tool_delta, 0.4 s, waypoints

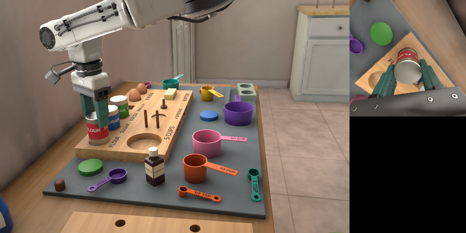R -215 330 728, 0 100 0, -74 0 67, 51. Base. Camera 436, -2 41 91, 100 4 0

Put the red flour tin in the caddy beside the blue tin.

R500500514500500500515 B500500500
